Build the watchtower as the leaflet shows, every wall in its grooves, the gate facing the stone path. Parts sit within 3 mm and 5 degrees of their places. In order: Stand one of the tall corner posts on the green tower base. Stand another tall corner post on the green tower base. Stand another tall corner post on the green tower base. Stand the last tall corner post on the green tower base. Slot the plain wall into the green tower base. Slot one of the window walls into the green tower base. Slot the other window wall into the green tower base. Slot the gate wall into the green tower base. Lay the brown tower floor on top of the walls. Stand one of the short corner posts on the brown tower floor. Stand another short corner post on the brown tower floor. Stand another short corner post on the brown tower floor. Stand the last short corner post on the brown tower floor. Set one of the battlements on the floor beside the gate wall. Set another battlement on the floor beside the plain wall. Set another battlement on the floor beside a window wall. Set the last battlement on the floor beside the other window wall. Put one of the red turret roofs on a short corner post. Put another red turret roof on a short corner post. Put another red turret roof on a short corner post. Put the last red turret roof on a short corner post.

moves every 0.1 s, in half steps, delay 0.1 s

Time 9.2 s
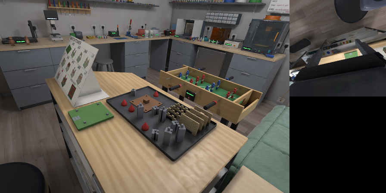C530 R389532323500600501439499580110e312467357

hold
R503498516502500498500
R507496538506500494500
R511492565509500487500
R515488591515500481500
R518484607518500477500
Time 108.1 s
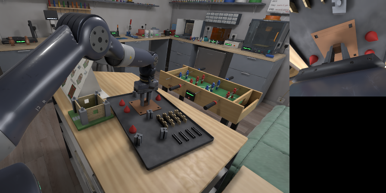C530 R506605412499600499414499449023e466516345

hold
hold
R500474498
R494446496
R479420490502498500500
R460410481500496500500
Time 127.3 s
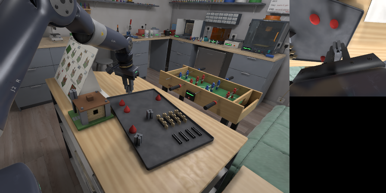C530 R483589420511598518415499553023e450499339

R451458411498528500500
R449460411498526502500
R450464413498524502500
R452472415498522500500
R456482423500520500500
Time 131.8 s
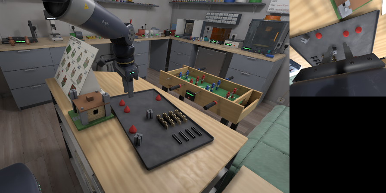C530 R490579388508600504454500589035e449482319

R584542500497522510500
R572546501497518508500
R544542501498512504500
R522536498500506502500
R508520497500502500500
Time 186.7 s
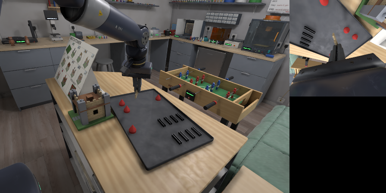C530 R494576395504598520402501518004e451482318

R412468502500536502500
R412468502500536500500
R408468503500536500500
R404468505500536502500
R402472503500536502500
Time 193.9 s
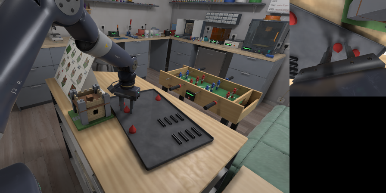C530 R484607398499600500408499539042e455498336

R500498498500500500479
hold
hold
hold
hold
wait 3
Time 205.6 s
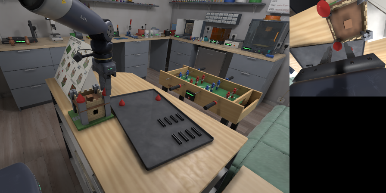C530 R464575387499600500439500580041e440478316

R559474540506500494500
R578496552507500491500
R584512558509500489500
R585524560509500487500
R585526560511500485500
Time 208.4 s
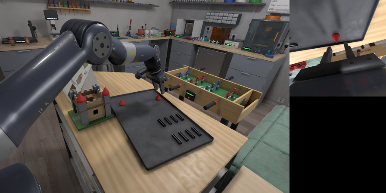C530 R525595431529593523440499580041e467520346

R500552498
R500544498
R500526498
hold
hold
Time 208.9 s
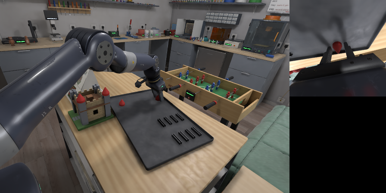C530 R525606431529593523440499580041e468524348

R500498498500500500479
hold
hold
hold
hold
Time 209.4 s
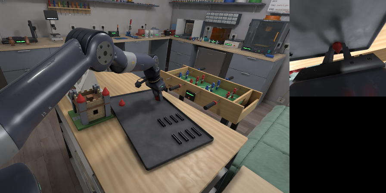C530 R525606431529593523440499580029e468525348

hold
R492478495500498500500
R479456490500494500500
R451442484500486500500
R424442476500480500500
R412446472500476500500
R407450469500472500500
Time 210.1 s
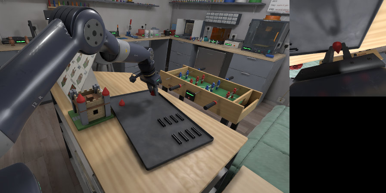C530 R515596428527593526432500574029e462510343

R403454469498470502500
R403456469498470502500
R403458469500468500500
R403458467500468500500
R403458467498468502500
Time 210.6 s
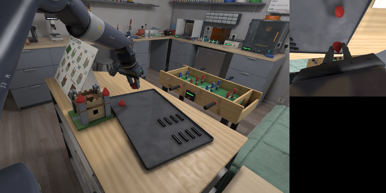C530 R490584420519593532415500552029e449491332

R403460469498468502500
R399460467500468500500
R399462467500472500500
R407470469500476502500
R416482472498478502500
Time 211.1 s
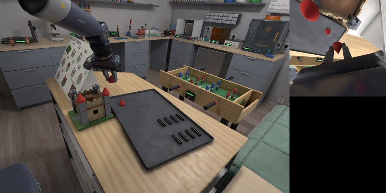C530 R463573412510593536403500526029e437479318

R438500478498484502500
R463516487500492500500
R483514493
hold
R500498498500500502500
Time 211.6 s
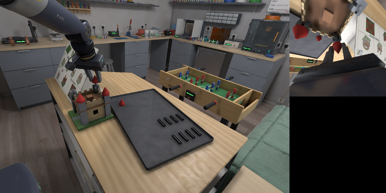C530 R449573407505593537401500514029e432476314

R502498498
hold
hold
R500502496
R500506496
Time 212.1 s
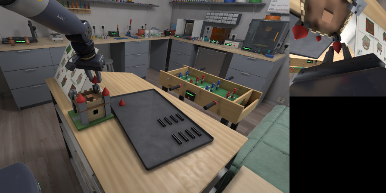C530 R449573407504593537401499514029e432476314

R502508498
R502506498
R502506498
R500508498
R500508498
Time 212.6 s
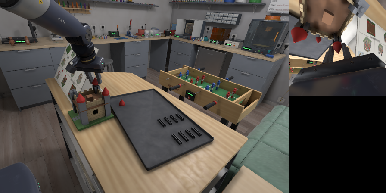C530 R449576407504593537401499514029e433477315

R500506498
hold
hold
hold
R502500498500500500512
hold
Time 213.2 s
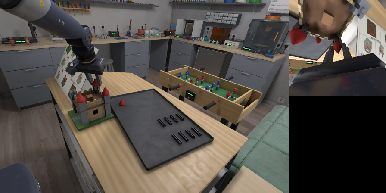C530 R449577407504593537401499514029e433477315

hold
R500498498
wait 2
R500476498
R504454498498502500500
R526444502494508500500
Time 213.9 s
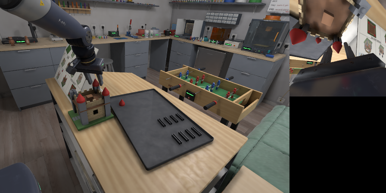C530 R449576407504593537401499514041e433477315

R551452506488518503500
R569484511482524503500
R573520513480528505500
R571540513480530507500
R565544509480528507500
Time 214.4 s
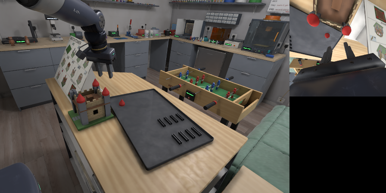C530 R462569410507597524405499530041e437480320

R555554506480528507500
R544564505482528507500
R530572502485528509500
R522576498487526509500
R510562497490516507500
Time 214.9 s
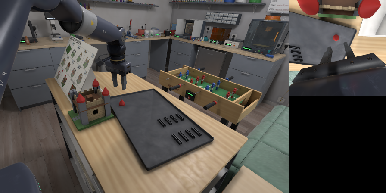C530 R475585412502600505416499555041e447494336

R502544498494508504500
R500522496
R500504498
R500498498
hold
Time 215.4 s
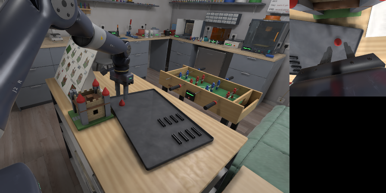C530 R477596412499600499421500561041e450500341

hold
hold
R500518498
R500540498
R500550496
R500544496
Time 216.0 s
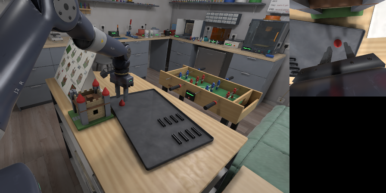C530 R477600412499600499421500561041e451502342

R500526496
R500506498
R500498498
R500498498502500498480
hold
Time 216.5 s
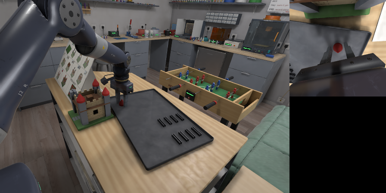C530 R477607412499600500421500561041e451505344

R500496498500500500500
hold
hold
hold
R500476498
R500450496
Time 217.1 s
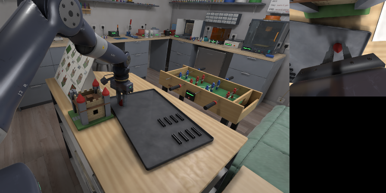C530 R477606412500600500421500561029e451504344

R498420494
R493404492
R487392489
R481396481
R468404470
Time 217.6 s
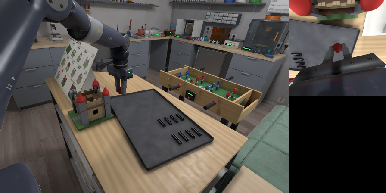C530 R475586411500600500421500561029e448495337

R453420459
R436444447
R423470439
R412482442
R404484453
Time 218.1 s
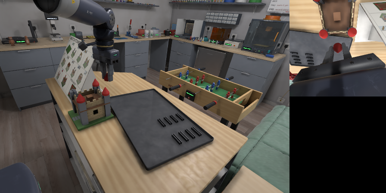C530 R461568399500600500421500561029e439482322

R399486465
R400490473
R408510481
R423530486
R453542491
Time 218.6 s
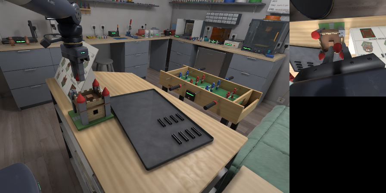C530 R435566391500600500421500561029e428475313

R482540495
R496524496
hold
R502498498
hold
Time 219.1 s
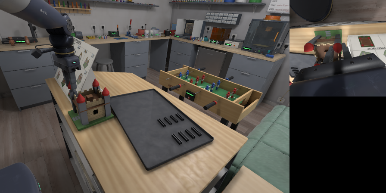C530 R429574389500600499421500561029e426476315

hold
hold
hold
R502500500
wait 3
R500500498
R500504498
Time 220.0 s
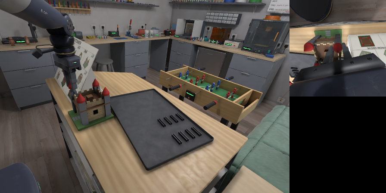C530 R429574390500600500421500561029e426476315

R500510498502500500500
R500510498
R500510498
R500510498
R502508498
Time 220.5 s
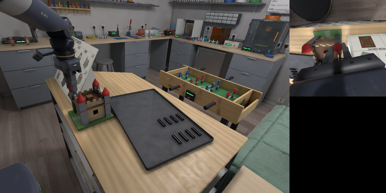C530 R429577390500600500421500561029e426477316

hold
hold
R500500498
hold
hold
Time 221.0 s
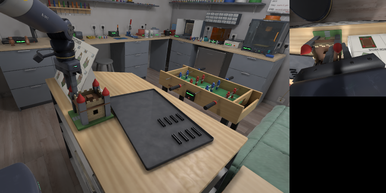C530 R429578390500600500421500561029e426477316

hold
R500498498500500500512
hold
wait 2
R502498498
hold
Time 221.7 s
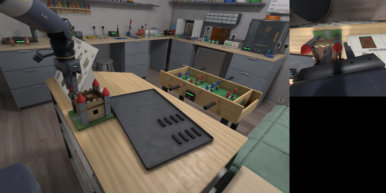C530 R429578390500600500421500561041e426477316

hold
R500480498
R500458498
R500434498
R499418492500500500540
R498418472500500500540
